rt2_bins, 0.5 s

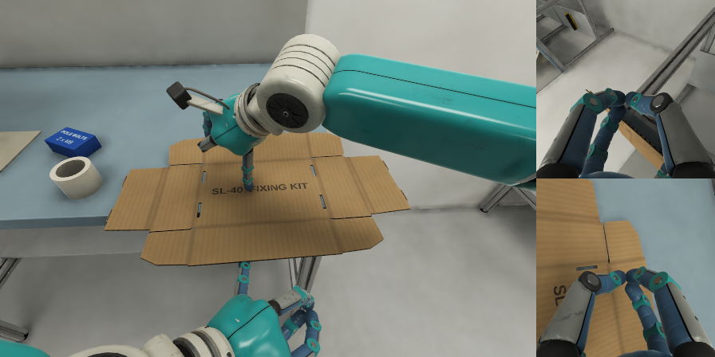R 490 90 74, 49 57 -67, 76 -65 0, 4, tips 0 -8 123, 9 0 124, 0 9 123, -97 0 107. L 246 -41 2, 48 -66 -58, -48 36 -80, 4, tips 0 9 123, 9 0 123, 0 -9 123, -98 0 107. Base. Head 0 46. Camera 154 0 325, 70 0 -72, 0 -100 0

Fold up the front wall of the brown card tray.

0 128 128 127 128 129 128 247 128 128 128 128 128 128 128 128 128 126 128 127 133 123 139 128 128 128 247 128 128 128 128 128 128 128 128 128 128 128 128 128 128 128 128 128
